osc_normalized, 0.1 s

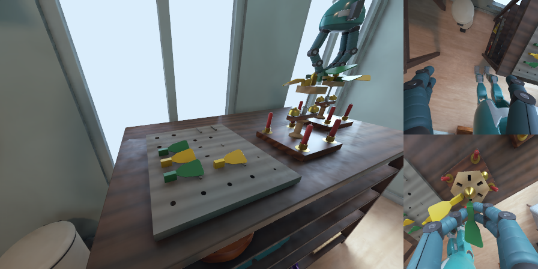R 334 -594 262, -1 1 -100, -69 -72 0, 7, tips 0 -13 145, 12 11 147, -12 12 146. L 472 244 358, 0 0 -100, 0 -100 0, 126, tips 0 75 145, 12 -74 147, -12 -74 147. Base. Head -35 25. Camera 183 -53 253, 74 -52 -42, -57 -82 0

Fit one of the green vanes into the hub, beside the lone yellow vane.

[0.003, 0.001, -0.016, 0.000, 0.000, 0.000, 1.00, 0.000, 0.000, 0.000, 0.000, 0.000, 0.000, 0.000, 0.000, 0.000, 0.000, 0.000, 0.000, 0.000, 0.000, 0.000, -1.00, 0.000, 0.000, 0.000, 0.000, 0.000, 0.000, 0.000, 0.000, 0.000, 0.000, 0.000, 0.000, 0.000, 0.000]
